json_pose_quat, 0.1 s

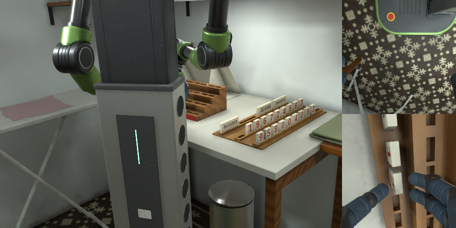R 415 57 937, 25 -8 -97, 86 -45 26, 25, tips 0 -21 145, 12 21 147, -12 20 147. L 92 222 773, 2 -1 -100, -100 9 -2, 126, tips 0 75 145, 12 -74 147, -12 -74 147. Base. Camera -1035 -438 1398, 88 33 -33, 33 -94 -7
{"right": {"position": [0.415, 0.057, 0.937], "rotation": [0.098, 0.847, 0.515, 0.088], "gripper": 0.025, "thumb": [0.000, -0.021, 0.145], "index": [0.012, 0.021, 0.147], "middle": [-0.012, 0.020, 0.147]}, "left": {"position": [0.092, 0.222, 0.773], "rotation": [0.007, -0.673, 0.739, -0.010], "gripper": 0.126, "thumb": [0.000, 0.075, 0.145], "index": [0.012, -0.074, 0.147], "middle": [-0.012, -0.074, 0.147]}, "base": [0.000, 0.000, 0.000]}

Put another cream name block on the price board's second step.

{"right": {"position": [0.417, 0.051, 0.982], "rotation": [0.121, 0.826, 0.528, 0.155], "thumb": [0.000, -0.022, 0.145], "middle": [-0.012, 0.021, 0.147]}, "left": {"position": [0.092, 0.221, 0.773], "rotation": [0.008, -0.673, 0.739, -0.010]}}
